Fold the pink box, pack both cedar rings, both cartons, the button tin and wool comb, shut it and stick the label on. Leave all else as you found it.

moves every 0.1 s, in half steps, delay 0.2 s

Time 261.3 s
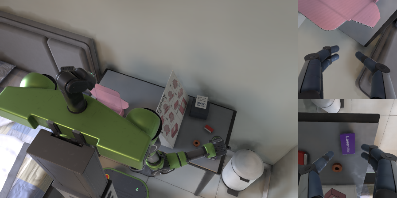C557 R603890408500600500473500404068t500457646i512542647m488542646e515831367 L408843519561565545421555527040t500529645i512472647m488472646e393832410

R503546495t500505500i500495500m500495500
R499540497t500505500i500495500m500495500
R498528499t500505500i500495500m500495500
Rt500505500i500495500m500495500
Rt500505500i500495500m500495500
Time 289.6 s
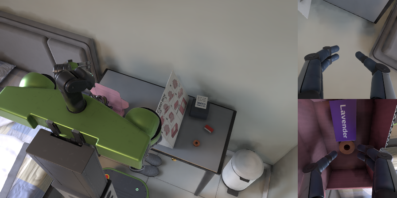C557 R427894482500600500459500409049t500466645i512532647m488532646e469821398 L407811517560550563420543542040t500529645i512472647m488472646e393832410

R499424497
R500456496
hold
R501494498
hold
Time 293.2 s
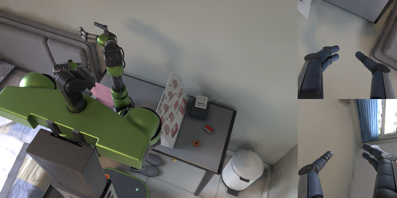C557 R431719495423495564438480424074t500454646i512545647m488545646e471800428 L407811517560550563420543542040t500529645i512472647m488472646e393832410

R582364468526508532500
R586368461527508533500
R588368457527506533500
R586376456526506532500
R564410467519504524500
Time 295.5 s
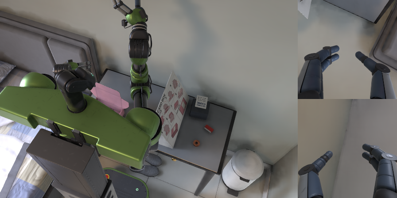C557 R479651474455428553442479421074t500454646i512545647m488545646e491772449 L407811517560550563420543542040t500529645i512472647m488472646e393832410

R625420434525504537500
R632428438524504539500
R638436441523504540500
R642444446522504539500
R648458451519504540500
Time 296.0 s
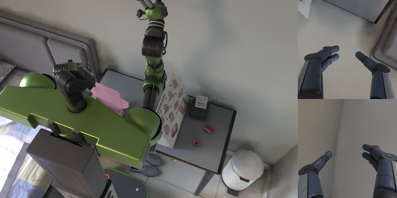C557 R501635463474413541445479420074t500454646i512545647m488545646e510762452 L407811517560550563420543542040t500529645i512472647m488472646e393832410

R652470456518504542500
R655482462517504544500
R656490465517504544500
R656504465515502543500
R654516469515502543500
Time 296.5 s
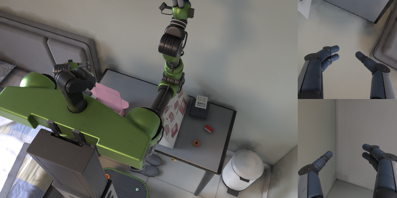C557 R534627454504404529450474418074t500454646i512545647m488545646e532757447 L407811517560550563420543542040t500529645i512472647m488472646e393832410

R654526469513502543500
R653534470513502543500
R650544469513502543500
R644554467515502543500
R642562466515502543500
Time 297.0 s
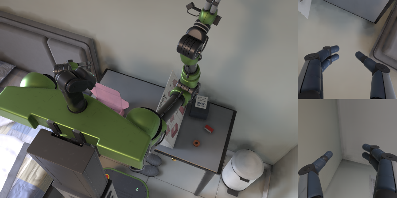C557 R567631448532407519457468416074t500454646i512545647m488545646e549760436 L407811517560550562420543542040t500529645i512472647m488472646e393832410

R638568464515502543500
R634576464515502543500
R628582463515502543500
R622592462515502543500
R615598461517502544500
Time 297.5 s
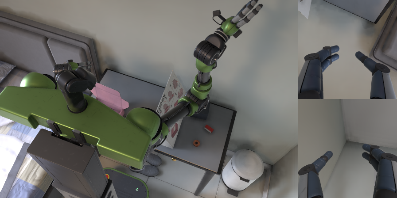C557 R596644442558419510466465413074t500454646i512545647m488545646e560768424 L407811517560550563420543542040t500529645i512472647m488472646e393832410

R614604460517502544500
R609606460517502544500
R600614459517502544500
R588622460520502543500
R580630459520502543500
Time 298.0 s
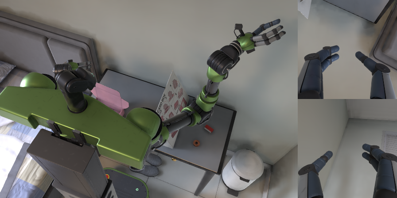C557 R620665434579439501476466409074t500454646i512545647m488545646e564778413 L408811517560550563420543542040t500529645i512472647m488472646e393832410

R571626462519502540500
R549592472513500530500
hold
hold
hold
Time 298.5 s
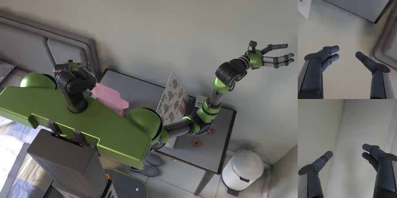C557 R635689427592462495483472406074t500454646i512545647m488545646e564788403 L408811517560550563420543542040t500529645i512472647m488472646e393832410

R496498498
hold
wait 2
R494496499
hold
R491496500
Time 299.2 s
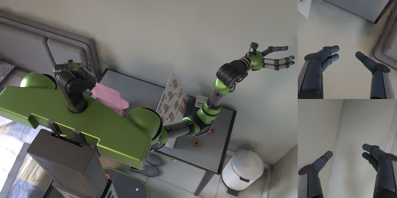C557 R636690427593464495484472405074t500454646i512545647m488545646e564789402 L408811517560550563420543542040t500529645i512472647m488472646e393832410

hold
hold
hold
R500506496501500503500
R515542485507502513500
R531586476513502526500
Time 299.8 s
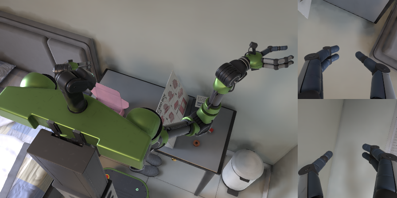C557 R635690427593464495484472405074t500454646i512545647m488545646e564789403 L408811517560550563420543542040t500529645i512472647m488472646e393832410

R540624469518502537500
R539642467521502544500
R534650466523504545500
R529652468523504545500
R517654473523504545500
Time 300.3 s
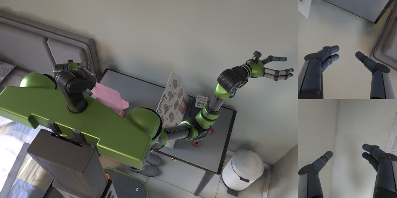C557 R641707423598481491487478403074t500454646i512545647m488545646e562796398 L408811517560550563420543542040t500529645i512472647m488472646e393832410

R505654475523504545500
R495654477523504545500
R489656478523504545500
R479656484524504548500
R467654489526504548500
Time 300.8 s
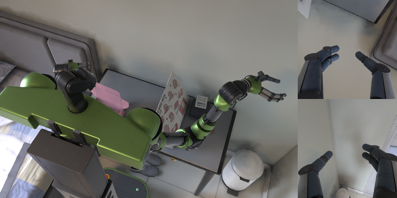C557 R645739418598513488490490401074t500454646i512545647m488545646e554807390 L408811517560550563420543542040t500529645i512472647m488472646e393832410

R457652495526504548500
R451650498526504548500
R441646504526504548500
R432642511528504549500
R426638518528502549500
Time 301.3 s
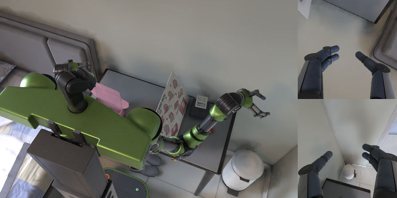C557 R640768416590543490488502401074t500454646i512545647m488545646e543817383 L408811517560550563420543542040t500529645i512472647m488472646e393832410

R422636525526502548500
R421632532526502548500
R419632535523502549500
R421632539520500547500
R423634540515500547500
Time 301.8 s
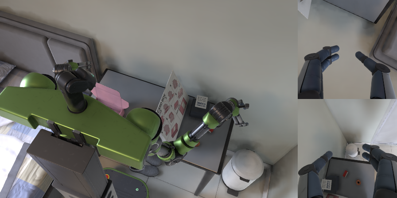C557 R625800420568573500483517403073t500454646i512545647m488545646e530825377 L407811517560550563420543542040t500529645i512472647m488472646e393832410

R427636537510500544500
R428640531506500542500
R430642528503500540500
R431644521501500539500
R429644513498500537500
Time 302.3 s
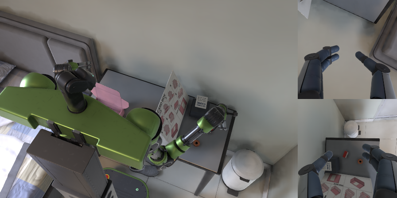C557 R611825428544589508477520405073t500454646i512545647m488545646e519829373 L407811517560550563420543542040t500529645i512472647m488472646e393832410

R428644506496500537500
R427644496492500535500
R425644491492500532500
R427642487491500529500
R433636488490500526500
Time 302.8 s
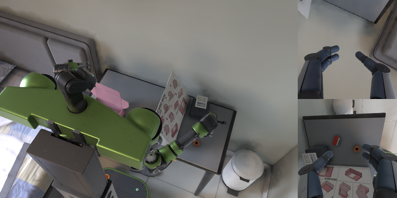C557 R595857431517598506472511405073t500454646i512545647m488545646e510831369 L407811517560550563420543542040t500529645i512472647m488472646e393832410

R451626489492500518500
R472608493496500511500
R487574495
hold
hold
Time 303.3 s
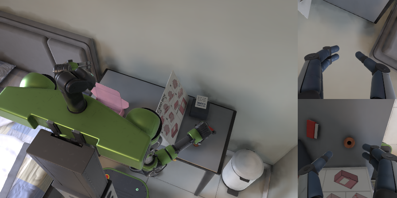C557 R583884429501600500471500404073t500454646i512545647m488545646e504832366 L407811517560550563420543542040t500529645i512472647m488472646e393832410

hold
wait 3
R500500500
R502500501
hold
hold
